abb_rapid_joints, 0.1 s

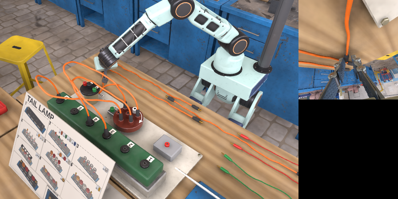R joints 27 48 -10 86 -48 55 -62, 400 -485 31, -36 -61 -71, 86 -51 0, 22. Torso joints 302. Base. Camera 1143 438 905, -57 -47 -68, -65 76 2
MoveAbsJ [27.2,47.9,-9.8,85.9,-48.2,55.1,-61.6], vmax, fine, tool0;
g_MoveTo 21.6;
Set_torso [301.5];
Set_base [0.0,0.0,0.0];

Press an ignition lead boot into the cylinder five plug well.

g_MoveTo 28.4;
Set_base [-0.2,0.1,0.0];
